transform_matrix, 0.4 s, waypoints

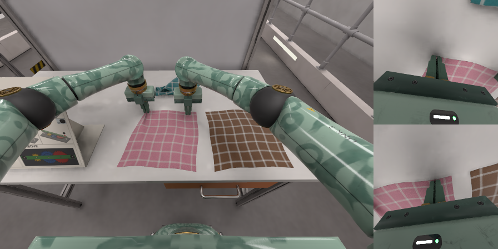R 593 -5 864, -1 -1 -100, 0 -100 1, 2. L 605 189 864, 0 -1 -100, 1 -100 1, 3. Base. Head 0 52. Camera 158 0 1325, 62 0 -79, 0 -100 0
right matrix: 1.000 0.000 -0.010 0.593 0.000 -1.000 -0.010 -0.005 -0.010 0.010 -1.000 0.864; gripper: 0.002
left matrix: 1.000 0.005 -0.003 0.605 0.005 -1.000 -0.010 0.189 -0.003 0.010 -1.000 0.864; gripper: 0.003
base: 0.000 0.000 0.000
head: 0.001 0.906

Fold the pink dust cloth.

right matrix: 1.000 0.000 -0.011 0.593 0.000 -1.000 -0.011 -0.014 -0.011 0.011 -1.000 0.868; gripper: 0.045
left matrix: 1.000 0.005 -0.002 0.605 0.005 -1.000 -0.010 0.189 -0.002 0.010 -1.000 0.863
